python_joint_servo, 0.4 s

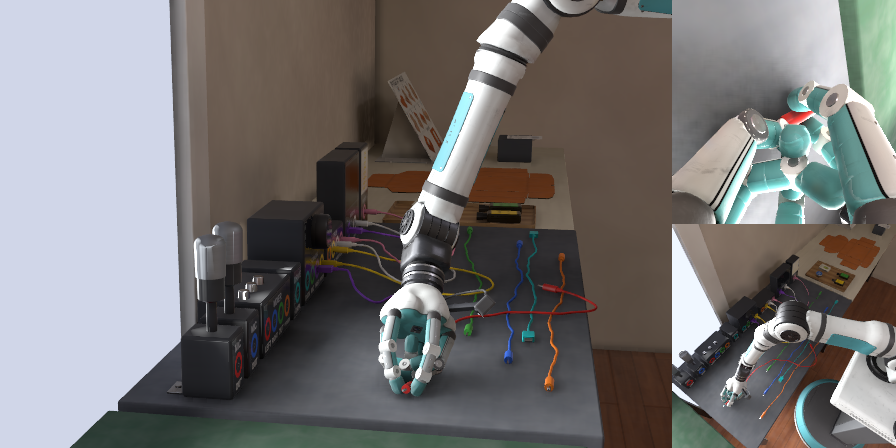R joints -25 74 83 -88 -39 105, 562 408 3, 3 71 -70, 96 19 22, 17, tips 0 14 126, 18 -7 148, 10 14 147, 15 -10 105, 22 8 81. Torso joints 813. Base. Camera 407 1730 519, 18 -96 -21, -98 -19 0
arm.servo_j([-0.434, 1.297, 1.443, -1.536, -0.686, 1.833])
arm.gripper.move(0.017)
arm.move_thumb(0.000, 0.014, 0.126)
arm.move_index(0.018, -0.007, 0.148)
arm.move_middle(0.010, 0.014, 0.147)
arm.move_ring(0.015, -0.010, 0.105)
arm.move_little(0.022, 0.008, 0.081)
torso.move(0.813)
base.move(0.000, 0.000, 0.000)

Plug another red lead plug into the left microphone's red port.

arm.servo_j([-0.485, 1.239, 1.481, -1.468, -0.604, 1.884])
arm.gripper.move(0.026)
arm.move_thumb(0.000, 0.034, 0.096)
arm.move_index(0.003, 0.012, 0.135)
arm.move_middle(0.008, -0.004, 0.138)
arm.move_ring(0.013, -0.017, 0.094)
arm.move_little(0.020, 0.007, 0.094)
